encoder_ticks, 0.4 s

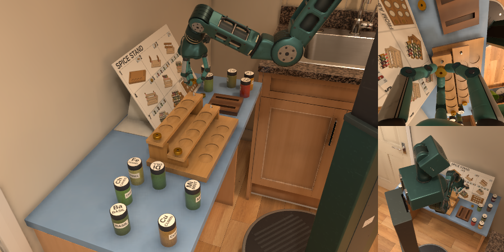R joints -51 20 95 -32 -89 -132, 402 306 162, 0 0 -100, -100 7 0, 20, tips 0 -18 152, 15 9 152, -17 10 152. Torso joints 829. Base. Camera -497 797 680, 73 -38 -57, -48 -88 -3
1468,2273,3132,1686,1030,545,20,0,-18,152,15,9,152,-17,10,152,829,0,0,2048

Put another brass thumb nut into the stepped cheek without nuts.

1465,2268,3130,1690,1039,541,6,0,-10,148,6,3,146,-7,4,147,829,0,0,2048
